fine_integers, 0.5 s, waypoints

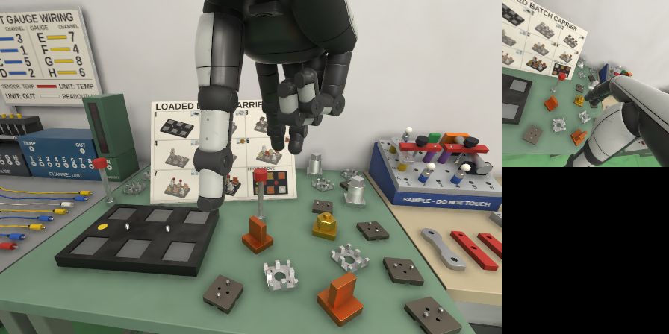R 525 -120 1086, 0 0 -100, 100 0 0, 136, tips 21 -16 175, 34 148 177, 9 149 178, -14 57 94, -30 55 85. Base. Camera 312 -236 1180, 79 47 -40, 50 -86 -1
52542,-11995,108566,22211,22214,-24,13630,2133,-1581,17518,3392,14825,17706,876,14913,17796,-1418,5676,9395,-2994,5533,8471,0,0,0

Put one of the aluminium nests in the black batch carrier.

52484,-12025,98702,22219,22217,1,13630,2121,-1539,17530,3400,14830,17704,883,14913,17796,-1423,5704,9336,-2950,5549,8463,0,0,0
